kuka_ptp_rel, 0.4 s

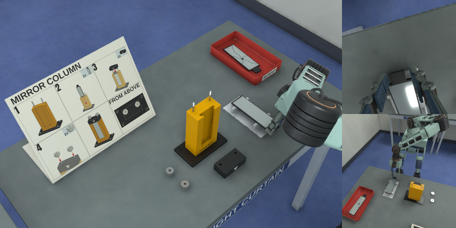R joints -45 70 -69 121 -84 -58 -75, 495 -64 55, 23 -1 -97, 5 100 0, 44. Torso joints 358. Base. Camera 85 799 1128, 48 -45 -75, -69 -73 0

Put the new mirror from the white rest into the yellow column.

PTP_REL {A1 0.52, A2 0.60, A3 1.04, A4 -0.23, A5 1.09, A6 0.48, A7 -0.60}
